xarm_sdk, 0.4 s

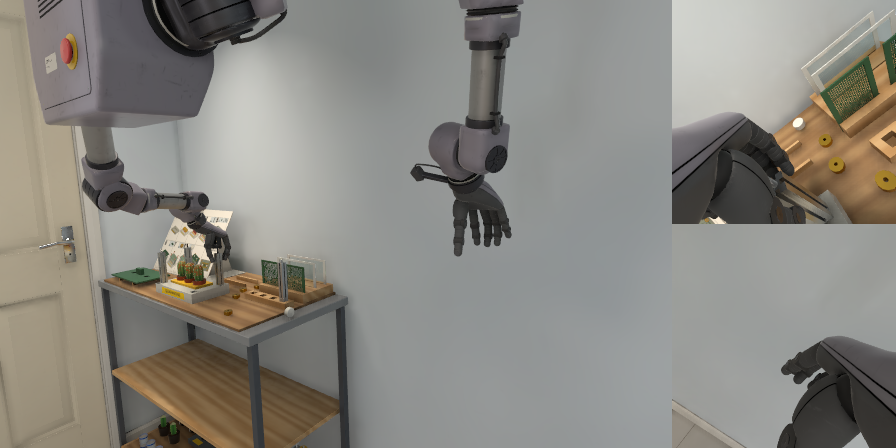R 487 -386 280, 0 0 -100, 100 0 0, 96, tips 15 -12 123, 26 105 124, 5 106 125, -16 106 122, -40 102 103. L 506 539 140, 1 0 -100, -100 3 -1, 30, tips 15 -24 124, 22 -70 126, 5 -69 125, -11 -40 66, -27 -37 59. Base. Camera -321 -731 453, 75 65 -14, 65 -76 -4
right.set_servo_cartesian([486.9, -386.5, 280.0, -180.0, 0.0, 90.0])
right.set_gripper_position(850)
right.move_thumb(15.0, -12.1, 123.1)
right.move_index(25.9, 105.4, 124.4)
right.move_middle(5.0, 106.3, 125.3)
right.move_ring(-16.1, 106.2, 121.7)
right.move_little(-39.7, 102.0, 103.2)
left.set_servo_cartesian([506.1, 539.0, 139.6, -179.6, 0.0, -91.6])
left.set_gripper_position(266)
left.move_thumb(14.8, -24.4, 124.4)
left.move_index(22.5, -69.6, 125.6)
left.move_middle(5.0, -69.3, 125.0)
left.move_ring(-11.3, -40.1, 65.7)
left.move_little(-27.0, -37.5, 59.0)
base.move(0.0, 0.0, 0.0)

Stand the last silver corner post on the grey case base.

right.set_servo_cartesian([486.9, -386.1, 279.9, -180.0, 0.0, 90.0])
left.set_servo_cartesian([509.3, 504.2, 193.5, -179.6, -0.1, -91.6])
left.set_gripper_position(294)
left.move_thumb(14.8, -22.4, 124.4)
left.move_index(22.5, -70.6, 125.6)
left.move_middle(5.0, -71.3, 125.0)
left.move_ring(-11.6, -40.0, 65.0)
left.move_little(-26.6, -37.4, 58.6)
base.move(-0.1, 0.2, 0.0)
